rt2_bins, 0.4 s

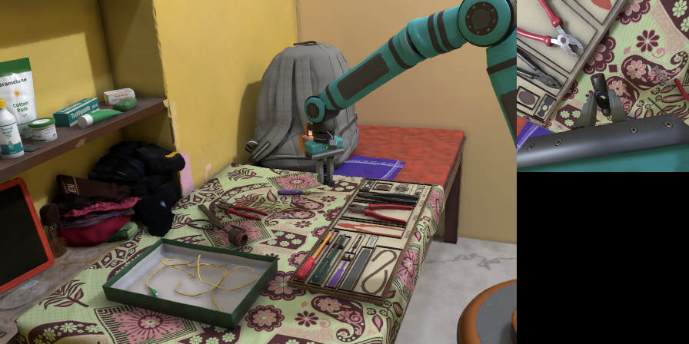R 436 -617 99, 0 1 -100, 98 19 1, 22. Base. Camera 932 830 725, -18 -91 -36, -97 23 -8

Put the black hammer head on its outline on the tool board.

0 52 95 127 128 126 30 255 128 128 128
